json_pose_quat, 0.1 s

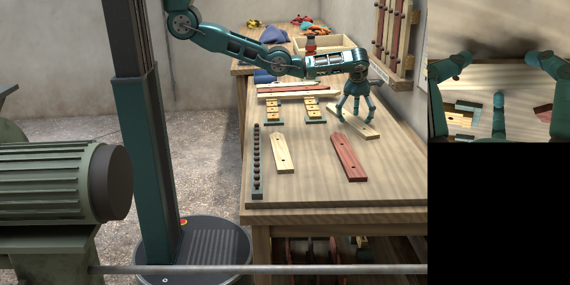R 668 64 811, -1 0 -100, -25 -97 0, 81, tips 0 -49 152, 43 25 152, -42 24 152. Base. Camera 347 -1400 1401, -13 90 -42, 99 11 -9
{"arm": {"position": [0.668, 0.064, 0.811], "rotation": [0.000, 0.992, -0.128, -0.003], "gripper": 0.081, "thumb": [0.000, -0.049, 0.152], "index": [0.043, 0.025, 0.152], "middle": [-0.042, 0.024, 0.152]}, "base": [0.000, 0.000, 0.000]}

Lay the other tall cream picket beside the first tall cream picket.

{"arm": {"position": [0.668, 0.064, 0.802], "rotation": [0.000, 0.992, -0.128, -0.001], "gripper": 0.082, "thumb": [0.000, -0.050, 0.152], "index": [0.043, 0.024, 0.152]}}
